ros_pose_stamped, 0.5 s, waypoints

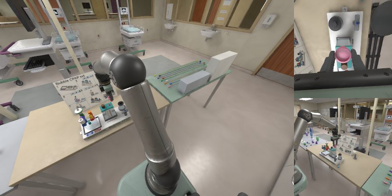R 578 61 221, 0 -1 -100, -100 -6 0, 38. Base. Camera 3 107 706, 61 -38 -69, -52 -85 0
pose: {position: {x: 0.5777, y: 0.0609, z: 0.2208}, orientation: {x: 0.728, y: -0.686, z: 0.002, w: 0.003}}
gripper: {position: 0.0383}
base: {forward: 0.0000, left: 0.0000, turn_left: 0.000}

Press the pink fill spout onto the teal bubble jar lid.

pose: {position: {x: 0.5757, y: 0.0884, z: 0.2060}, orientation: {x: 0.712, y: -0.702, z: 0.002, w: 0.003}}
gripper: {position: 0.0283}
base: {forward: 0.0000, left: 0.0004, turn_left: 0.000}
